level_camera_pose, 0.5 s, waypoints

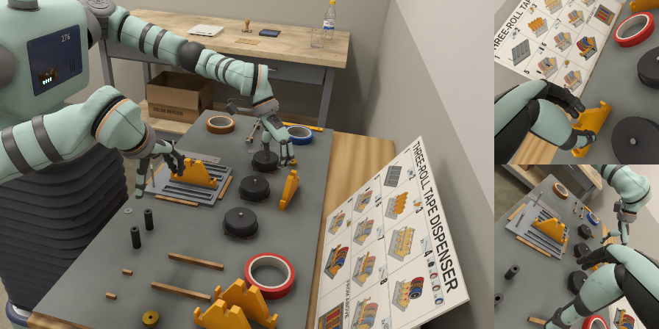R -148 431 598, 0 100 0, 55 0 84, 81, tips 13 -10 103, 18 89 104, 3 90 105. L 93 497 798, -1 100 0, -74 -1 67, 28, tips 13 -19 105, 20 -59 105, 6 -60 106. Base. Camera 621, 3 54 84, 100 -5 0
R463608399500600500555500584081t500500500i500500500m500500500 L523624449499600500426499567028t500500500i500500500m500500500 B500500500

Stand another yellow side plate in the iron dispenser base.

L535628449500600500409500541028
